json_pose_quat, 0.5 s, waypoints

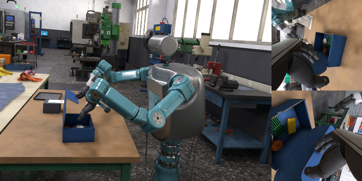R 588 -61 222, 69 -26 -68, 19 97 -17, 52, tips 15 14 124, 23 80 126, 4 81 126. L 598 251 192, 51 -25 -82, 35 93 -6, 50, tips 15 -14 124, 21 -79 125, 4 -79 125. Base. Camera 713 1450 577, -29 -94 -20, -96 27 9
{"right": {"position": [0.588, -0.061, 0.222], "rotation": [0.385, 0.054, 0.914, -0.118], "gripper": 0.052, "thumb": [0.015, 0.014, 0.124], "index": [0.023, 0.080, 0.126], "middle": [0.004, 0.081, 0.126]}, "left": {"position": [0.598, 0.251, 0.192], "rotation": [0.287, 0.163, 0.940, -0.083], "gripper": 0.050, "thumb": [0.015, -0.014, 0.124], "index": [0.021, -0.079, 0.125], "middle": [0.004, -0.079, 0.125]}, "base": [0.000, 0.000, 0.000]}

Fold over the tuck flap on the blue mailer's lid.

{"right": {"position": [0.582, -0.061, 0.186], "rotation": [0.380, 0.051, 0.916, -0.120], "gripper": 0.051, "index": [0.021, 0.079, 0.126], "middle": [0.008, 0.081, 0.126]}, "left": {"position": [0.600, 0.251, 0.191], "rotation": [0.288, 0.163, 0.940, -0.084], "gripper": 0.051, "thumb": [0.015, -0.015, 0.124]}}
